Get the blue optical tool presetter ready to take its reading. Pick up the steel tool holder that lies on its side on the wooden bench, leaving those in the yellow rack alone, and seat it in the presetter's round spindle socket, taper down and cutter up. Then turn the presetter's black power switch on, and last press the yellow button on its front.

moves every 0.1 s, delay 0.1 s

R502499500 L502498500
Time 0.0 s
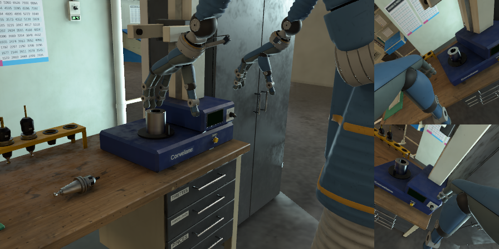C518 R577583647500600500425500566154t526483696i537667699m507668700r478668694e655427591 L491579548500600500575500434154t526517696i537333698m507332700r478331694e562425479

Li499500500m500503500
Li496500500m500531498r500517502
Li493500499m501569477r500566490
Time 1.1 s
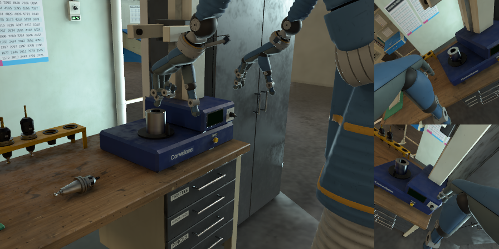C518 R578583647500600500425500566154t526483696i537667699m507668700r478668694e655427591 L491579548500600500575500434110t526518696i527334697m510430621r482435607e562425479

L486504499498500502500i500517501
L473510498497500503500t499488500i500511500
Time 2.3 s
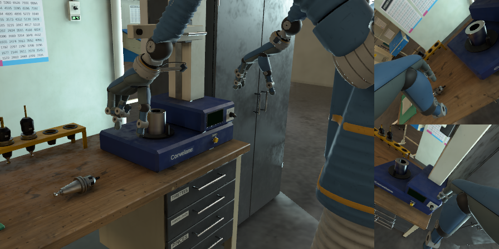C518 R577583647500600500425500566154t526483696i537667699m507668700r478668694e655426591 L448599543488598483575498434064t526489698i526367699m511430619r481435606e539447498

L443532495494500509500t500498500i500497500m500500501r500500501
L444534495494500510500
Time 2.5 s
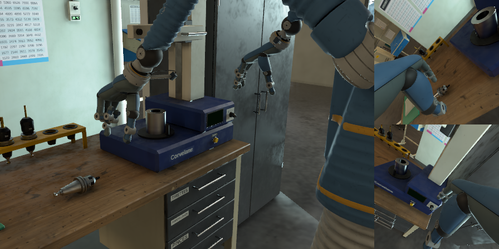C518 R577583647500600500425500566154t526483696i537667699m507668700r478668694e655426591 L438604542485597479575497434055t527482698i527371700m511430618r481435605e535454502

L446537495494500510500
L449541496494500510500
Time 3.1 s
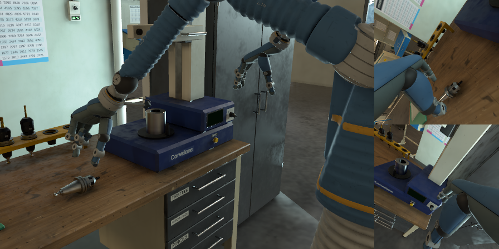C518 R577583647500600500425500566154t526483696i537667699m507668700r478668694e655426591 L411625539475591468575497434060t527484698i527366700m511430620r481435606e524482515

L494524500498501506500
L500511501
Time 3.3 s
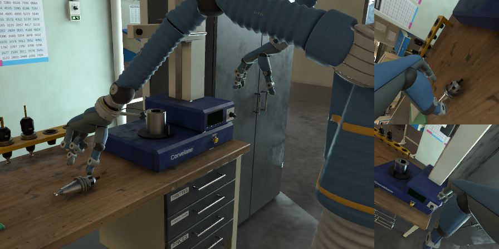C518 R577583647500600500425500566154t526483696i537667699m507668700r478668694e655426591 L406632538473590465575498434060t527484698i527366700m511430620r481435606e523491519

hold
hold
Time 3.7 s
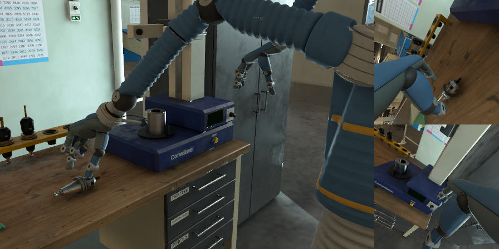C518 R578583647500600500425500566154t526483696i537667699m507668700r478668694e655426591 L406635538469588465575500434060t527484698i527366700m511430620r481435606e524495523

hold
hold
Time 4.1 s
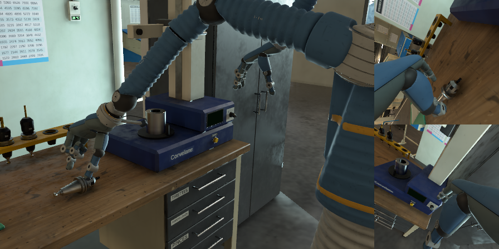C518 R577583647500600500425500566154t526483696i537667699m507668700r478668694e655426591 L406636538469588465575500434060t527484698i527366700m511430620r481435606e524496523

hold
hold
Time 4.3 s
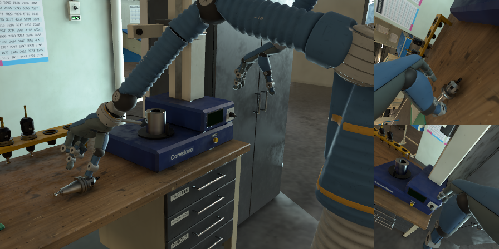C518 R577583647500600500425500566154t526483696i537667699m507668700r478668694e655426591 L406635538469588465575500434060t527484698i527366700m511430620r481435606e524495523

hold
L501502499t500498500i500502500
L501508499t500496500i500505500
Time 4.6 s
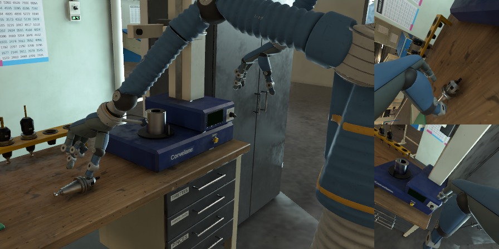C518 R578583647500600500425500566154t526483696i537667699m507668700r478668694e655426591 L406635538469588465575500434060t527484698i527366700m511430620r481435606e524495523

L501518499
L501527499t500496500i500505500
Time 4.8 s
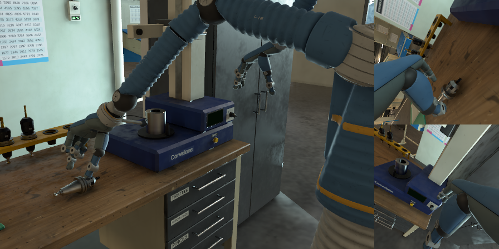C518 R578583647500600500425500566154t526483696i537667699m507668700r478668694e655426591 L406636538469588465575500434057t527483698i527368700m511430620r481435606e524496523

L501530499500500501500t500496500i500505500
L501529499i500505500
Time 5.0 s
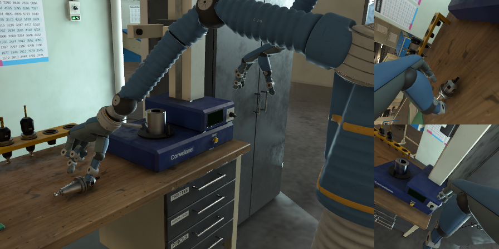C518 R578583647500600500425500566154t526483696i537667699m507668700r478668694e655426591 L406640538470589465575499434054t527480698i527371700m511430620r481435606e523499524

L501522500t500497500i500505500
L502515500t500496500i500505500
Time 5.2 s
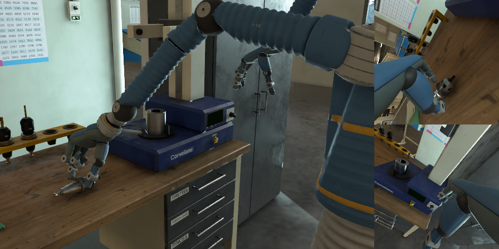C518 R577583647500600500425500566154t526483696i537667699m507668700r478668694e655426591 L406646538470588464575499434050t527478698i527375700m511430620r481435606e522504524

Li500505500
L502501500t500496500i500505500
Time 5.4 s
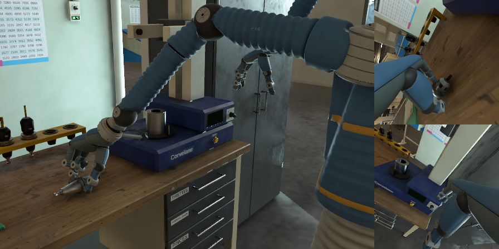C518 R577583647500600500425500566154t526483696i537667699m507668700r478668694e655426591 L406649538469588465575499434046t527476698i527378700m511430619r481435606e522508525

Lt500495500i500505500
Lt499494500i500505500
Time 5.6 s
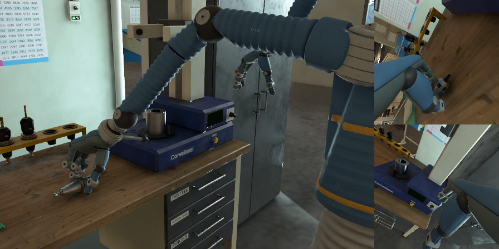C518 R578583647500600500425500566154t526483696i537667699m507668700r478668694e655426591 L406650538469588465575500434043t527474698i527381700m511430619r481435606e522509525

Lt499493500i500505500
Lt499497500i500505500
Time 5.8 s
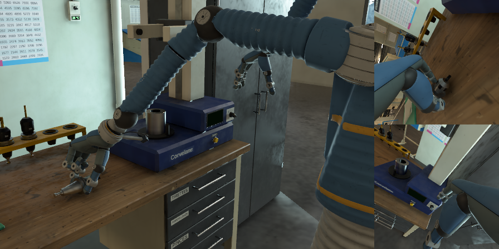C518 R578583647500600500425500566154t526483696i537667699m507668700r478668694e655426591 L406650538469588465575500434039t527472698i527384700m511430619r481435606e522509526

Lt500498499i500505500
Ri498500500m500487500r500496501 Lt500494499i500501500
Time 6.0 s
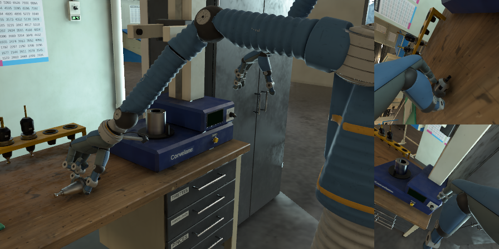C518 R578583647500600500425500566154t526483696i537667699m507668700r478668694e655426591 L406650538469588465575500434036t526470699i527386700m511430619r481435606e523509526

Ri494500500m500452491r500461500 Lt500491499i500503499m500500498r500500498
Ri492500499m502417458r501414473 Lm500500495r500500495
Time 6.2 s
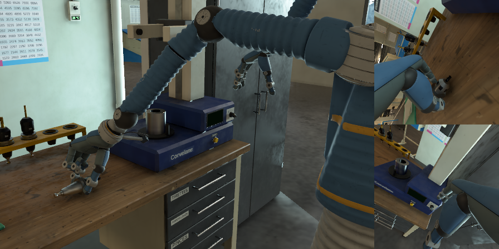C518 R577583647500600500425500566154t526483696i537667698m507665700r478668694e655426591 L406650538469588465575500434037t526471698i527387700m511430619r481435606e522509526

Ri492500499m503423435r503409433 Lm500501495
Ri496501499m501457435r504443424 Lm500500495r500500495
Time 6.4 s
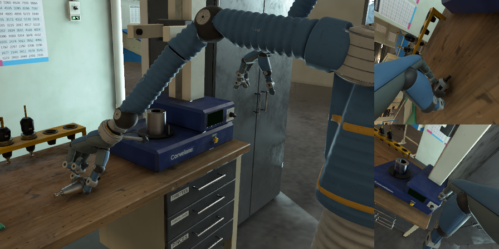C518 R578583647500600500425500566131t526483696i531666699m509613686r478620691e655426591 L406650538469588465575500434035t526469698i527387700m511430617r481435604e522509526

Ri497504498m501487463r503482448 Lt501493499m500500496r500499496
Rm501498486r501497480 Lm500499496
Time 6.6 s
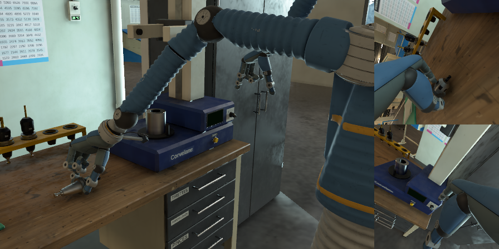C518 R578583647500600500425500566109t526483696i528663699m509572635r481566632e655426591 L406651538469588465575500434035t526469698i527387700m511430614r481435601e522509526

Rm501499496r500500491
Rr500501494
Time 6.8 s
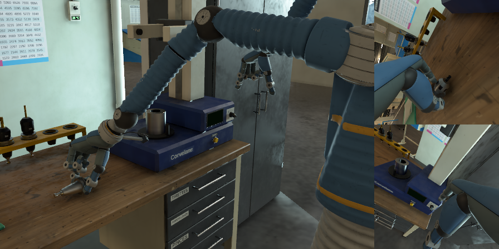C518 R578583647500600500425500566108t527482696i527662699m510570622r482563613e655426591 L406651538469588465575500434035t526469698i527386700m511430611r481435599e522509526

R502499500500500501500t500505502i500494501 L501496501t501487498i501510498
R504500499501501502500t500512502i500488501 L501491501t502478496i503518496m500500499r500499498
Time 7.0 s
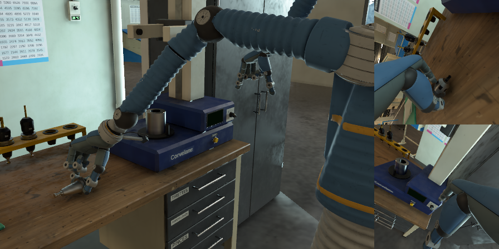C518 R577583647500600500425500566108t527482696i527662699m511570620r482564608e655426591 L406651538469588465575500434035t526469698i527386700m511429610r481434598e522509525

R506502497501502505500 L501484501501499500500t502472495i504524495m500500496r500499496
R510506496502504510500t500511500 L501471502504499498500m500500495r500499496
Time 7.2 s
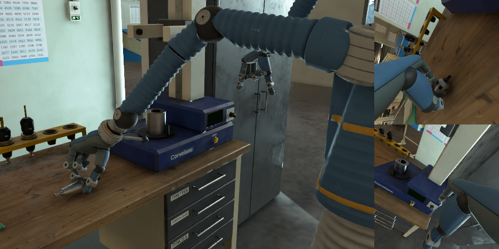C518 R577583647500600500425500566102t527485697i527655701m511570620r482564607e655426591 L406651538469588465575500434035t526469698i527387699m511429610r481434598e522509525

R512511495503506514500i500494499 L501455502507498496500m500500495r500499496
R515516496504508517500i500491499 L504436505512497493500t500475495m500499496r500499496
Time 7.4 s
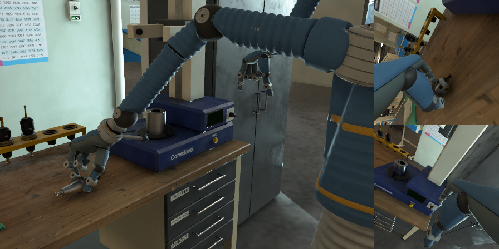C518 R578584647497600501426497567091t527493698i527649701m511570620r482564607e657426593 L406650538469589465575500434033t528467698i528387700m511429607r481433595e522506525

R514520496505509519500t500505499i500490500 L507427509516497490500i503525494m500499497r500499497
R511522498505510520500t500511500i500489500 L510423515519496488500
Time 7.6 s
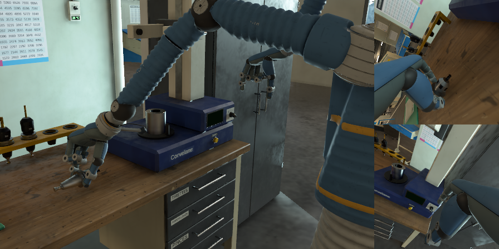C518 R579586646486599504430487570082t527499698i527643700m511570620r482564607e658427598 L406641538472591469576501435033t528467698i528386700m511429604r481433592e520497519

R509524498505509520500t500512500i500488500 L513424520520496486500
R506524500504509520500t500511500i500489500 L516428526521496486500
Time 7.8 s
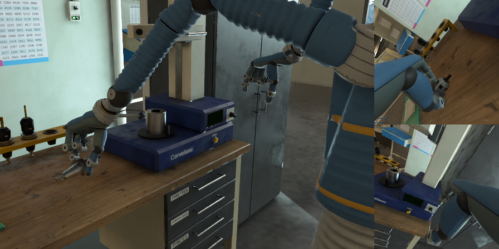C518 R581589646475596509436477573074t527504698i527637700m511570620r482564607e655431605 L408630540478595478578504437033t528467698i528386700m511428602r481432591e517485507

R505525502504509520500t500511500i500489500 L519431531521496486500
R504525503504510521500t500511500i500488500 L523434535521496486500m500500499r500499499
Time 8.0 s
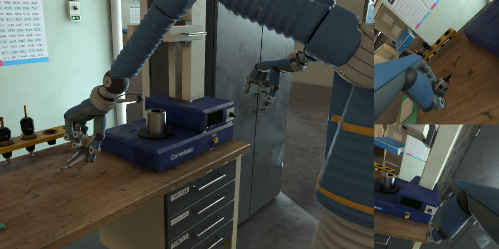C518 R581593646465593514443467575063t527511698i527629700m511570620r482564607e651439614 L410619544485598488580505440033t528467698i528386700m511428602r481432591e515477495

R504526502504510521500t500510500i500488500 L526438539521496486500
R503525502505510521500t500510500i501488500 L529443542521496486500
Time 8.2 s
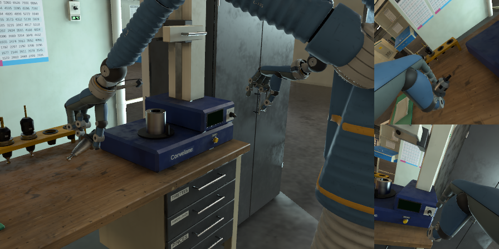C518 R581596647455587518451459577052t527518698i527622700m511570620r482564607e644449623 L414610550492600499581506442033t527467698i528386700m511428602r481432591e514471485

R502525503505509521500t500510500i500494500 L530448544522496487500
R500525504505509521500t500510500i500494500 L532452547522496487500
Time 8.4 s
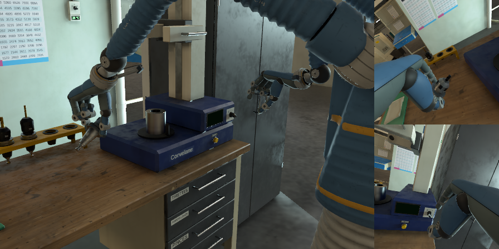C518 R581600647446581523461452578042t527524698i527615700m511569620r482564607e637461630 L419601557499599510583506445033t527467698i528386700m511428601r481431590e513468477

R499525504505509521500t500511500 L534457548522496486500
R498525505505510521500t500502500 L535460551521496486500
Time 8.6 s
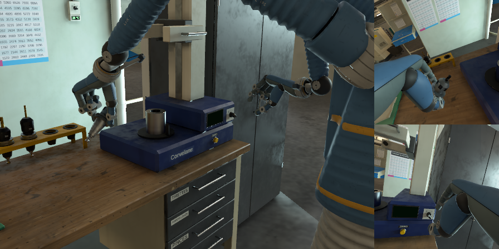C518 R580603648439574528471445579034t527531698i528612700m511569620r482564607e631476635 L424594565506597522585507448033t526467698i528386700m511428601r481431590e513467471

R499524505505509520500t500508498i501491498m500500497r500501497e475582508 L534465549520496487500
R500522504504508516500t500505500i500499500m500501500r500501500e462560481 L529473540517497490500
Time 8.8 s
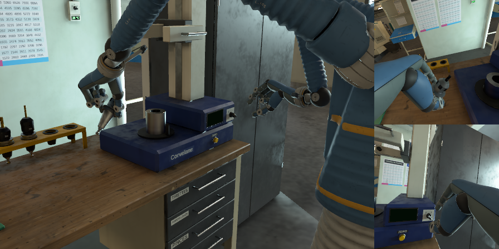C518 R579607649432565534482440578028t527536698i528609700m511569620r482564607e627490639 L429588574512594533587506451033t526467698i528386700m511428601r481431590e512467467

R500515503503505513500t500507499i500495499m500501499r500500499e448537451 L523479530513498492500
R498508501503504510500t500510498i501491498m500500496r500500496e446522438 L518484522510499494500
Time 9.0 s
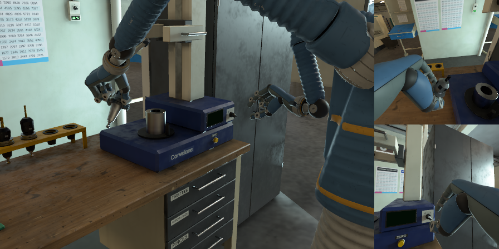C518 R578609650429559538490438578024t527538697i528605699m511569618r482565605e623502639 L434585580516590541588506453033t525467698i528386700m511428601r481431590e511468465

R497505501503504508500t499500500i499503500m500500501r500500501e457518445 L515486520509499494500
R497506503503506508500e467521454 L517486523510498494500
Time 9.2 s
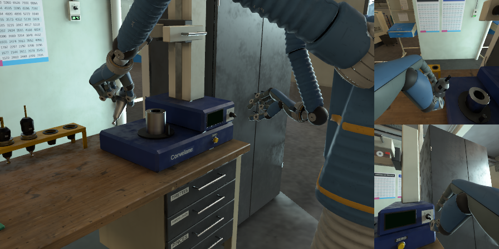C518 R578612651424551540498436577017t527543697i528602699m511570617r482565604e613507629 L438582586519586547589505455033t525467698i528386700m511428601r481431590e510469463

R497512506504508511500t500495502e468532452 L524485534513498493500
R495516507504509515500t500498501r500500501e468544446 L532484544516497491500
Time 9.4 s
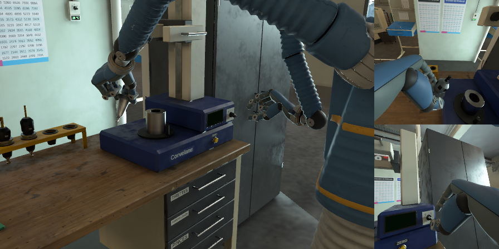C518 R577613651423547543502435576020t526543697i528606699m511570619r482565606e608510621 L440581590522583552590504456033t524466698i527386700m511428601r481431590e509471462

R492518507505510518500 L538486552519496489500t505475495i503525494
R490518507506511520500e480552456 L540487554520496487500
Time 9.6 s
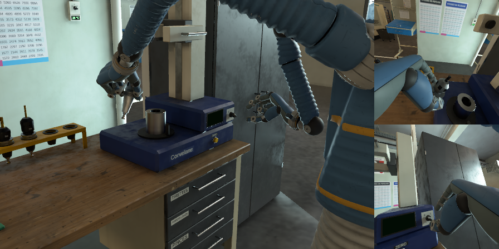C518 R576615653421540547510434574023t526541698i528608700m511570620r482565606e602517613 L444579597524577558590504457033t524466698i527386700m511428601r481431590e507475461

R489517508506512520500e486551461 L540490554521496487500
R488516509506511520500e489548463 L539493553520496488500
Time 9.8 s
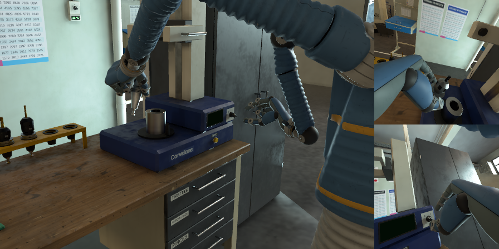C518 R574617655420529552522433571023t526541698i528609700m511570620r482565607e600525608 L451577607528569567592502460033t524466698i527386700m511428601r481431590e505480461

R487513508504511519500e496541476 L534494546518496490500
R488511509503510517500e500534486 L529495539514497492500
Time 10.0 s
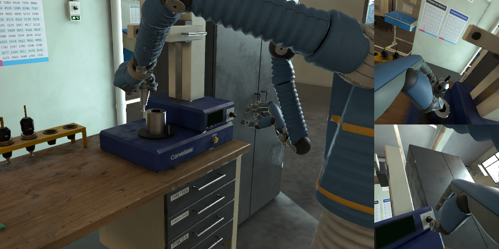C518 R572620656420517557534434567023t526541698i528609700m511570620r482565607e597534600 L457576616531560574593500462033t524466698i527386700m511428601r481431590e501489461

R492508508502508513500e502525493 L522496528509498495500t506475495
R495505506501505508500e501517494 L516496518
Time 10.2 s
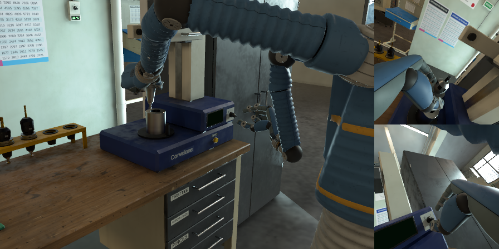C518 R570621658422507562545437563023t526541698i528609700m511570620r482565607e597541598 L462576624532552580593498464033t524466698i527386700m511428601r481431590e499497462

R498501503500502504500e501509498 L510495510
hold
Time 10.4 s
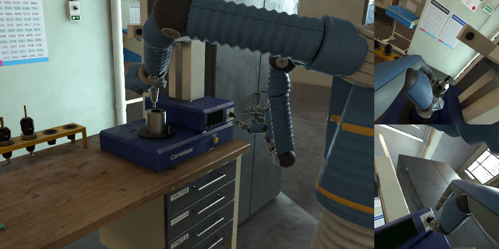C518 R569622659424501565551439560023t526541698i528609700m511570620r482565607e598545597 L465576628532548582594498465033t524466698i527386700m511428601r481431590e498501463

hold
hold
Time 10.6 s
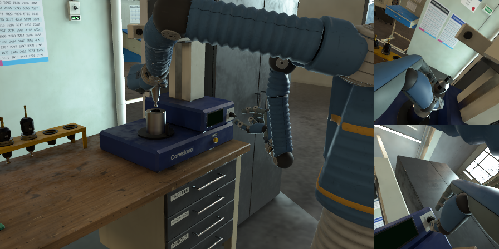C518 R568622660424499566553440560023t526541698i528609700m511570620r482565607e598545597 L466576629532548582594498465033t524466698i527386700m511428601r481431590e498502464

hold
L502496499
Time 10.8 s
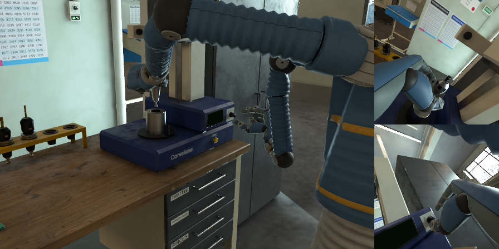C518 R568622660424500565552440560023t526541698i528609700m511570620r482565607e598545597 L466576629532548582594498465033t524466698i527386700m511428601r481431590e498502464

hold
hold
